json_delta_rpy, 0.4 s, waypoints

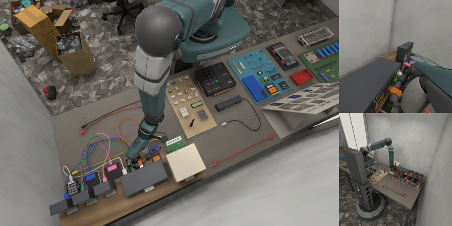R 412 -417 914, 55 -6 -83, 6 -99 12, 4, tips 16 33 106, 18 59 108, 6 46 62. Base. Camera 520 -355 1690, -33 18 -93, 40 92 3

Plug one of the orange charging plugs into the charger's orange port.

{"arm": {"position": {"x": -6.6, "y": -0.5, "z": 6.9}, "rotation": {"roll": 0.7, "pitch": -0.2, "yaw": -1.0}, "grip": 0.00, "thumb": {"thumb_x": 4.0, "thumb_y": 21.7, "thumb_z": -14.0}, "index": {"index_x": 4.2, "index_y": -20.9, "index_z": -14.9}, "middle": {"middle_x": 0.0, "middle_y": 0.0, "middle_z": 0.1}}}
